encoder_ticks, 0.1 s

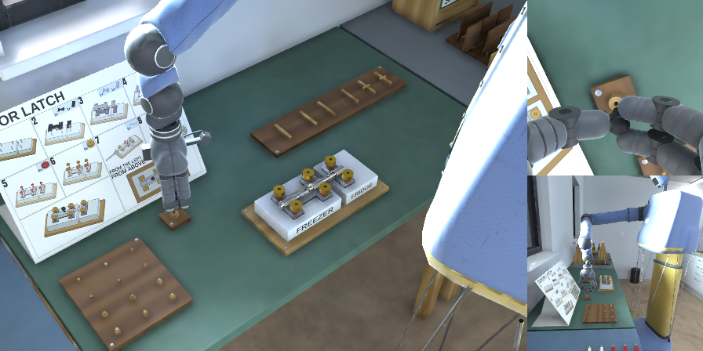R joints 81 17 -111 92 -66 -10 28, 706 18 66, 0 0 -100, -73 68 0, 5, tips 0 -15 158, 15 12 160, -15 12 160. Torso joints 878. Base. Camera 48 766 1111, 36 -61 -71, -86 -52 1
2965,2236,783,3096,1295,1932,2367,5,0,-15,158,15,12,160,-15,12,160,878,0,0,2048

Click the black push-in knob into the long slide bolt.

3000,2266,784,3173,1279,1938,2393,0,0,-8,155,15,8,157,-15,6,157,876,0,0,2048
